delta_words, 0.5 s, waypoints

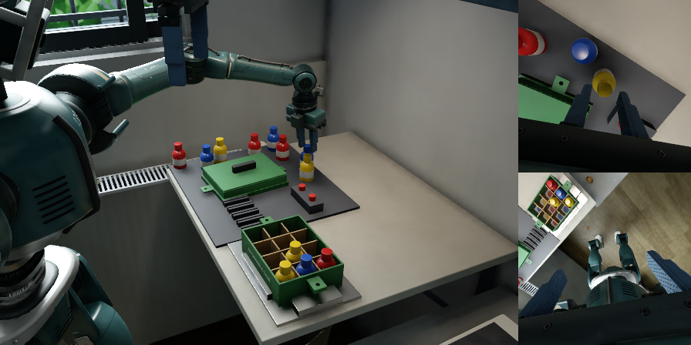R -94 187 630, 0 100 0, -13 0 -99, 110. L 136 615 1240, 10 99 9, 67 0 -75, 36. Base. Camera 1597, 0 49 87, 100 1 0

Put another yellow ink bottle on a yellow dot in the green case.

R right 0 L down 35 tipaway 0 B500500500
